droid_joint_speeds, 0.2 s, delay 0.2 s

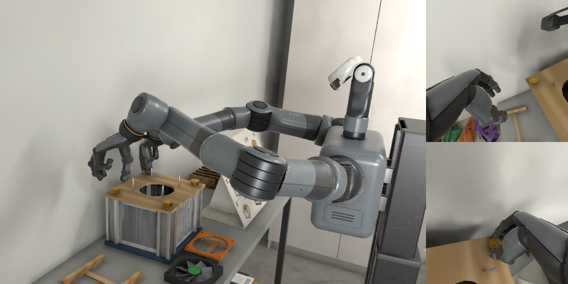R joints 101 14 -87 56 72 -96 108, 692 39 197, -1 0 -100, 67 -74 0, 21, tips 16 28 124, 25 65 125, 6 66 124, -14 43 57. L joints 87 88 -74 106 79 -68 51, 640 321 282, 0 0 -100, -99 -13 0, 44, tips 17 -17 123, 26 -77 124, 6 -77 125, -13 -40 67. Torso joints 629. Base. Camera 61 1182 697, 32 -90 -29, -94 -35 6

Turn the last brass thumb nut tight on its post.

[0.01, 0.54, -0.06, 0.81, -0.08, 0.47, -0.45, 0.80, -0.009, -0.055, 0.010, 0.005, 0.036, 0.010, 0.000, 0.032, 0.010, 0.000, 0.000, 0.000, 0.01, -0.01, 0.00, -0.01, 0.00, -0.02, 0.00, 0.54, 0.000, 0.000, 0.000, 0.000, 0.000, 0.000, 0.000, 0.000, 0.000, 0.000, 0.000, 0.000, -0.006, 0.000, 0.000, 0.00]
